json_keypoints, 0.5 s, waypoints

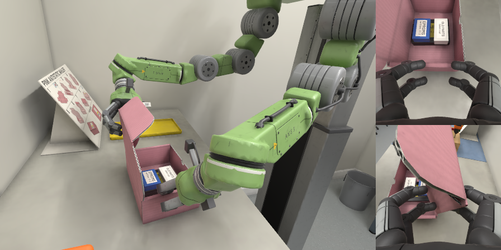R 614 83 152, -4 77 -63, 98 17 14, 37, tips 19 -26 130, 18 27 130, -18 20 130, -18 -12 130. L 489 260 64, 11 -61 -78, -99 -17 -1, 44, tips 18 30 131, 18 -31 131, -18 -29 131, -18 29 131. Base. Camera 598 630 410, -26 -89 -39, -97 25 7
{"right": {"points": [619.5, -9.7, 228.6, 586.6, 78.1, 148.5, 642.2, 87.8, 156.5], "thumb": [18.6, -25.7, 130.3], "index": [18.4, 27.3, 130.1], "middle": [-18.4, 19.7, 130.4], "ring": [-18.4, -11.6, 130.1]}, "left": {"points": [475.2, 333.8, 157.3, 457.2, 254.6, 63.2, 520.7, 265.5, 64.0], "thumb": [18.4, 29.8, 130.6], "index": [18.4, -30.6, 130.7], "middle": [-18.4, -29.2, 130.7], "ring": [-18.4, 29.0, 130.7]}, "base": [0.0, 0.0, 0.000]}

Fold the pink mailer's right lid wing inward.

{"right": {"points": [620.9, -7.2, 227.6, 594.2, 81.7, 148.5, 637.5, 89.2, 154.7], "thumb": [18.6, -19.6, 128.9], "index": [18.4, 20.0, 127.8], "middle": [-18.4, 11.0, 127.3], "ring": [-18.4, -6.8, 127.1]}, "left": {"points": [474.8, 332.4, 149.1, 453.0, 253.0, 55.2, 521.1, 264.7, 54.9], "thumb": [18.3, 31.0, 132.6], "index": [18.4, -33.1, 133.7], "middle": [-18.4, -29.5, 130.2], "ring": [-18.4, 29.4, 130.1]}, "base": [0.3, 0.2, 0.000]}
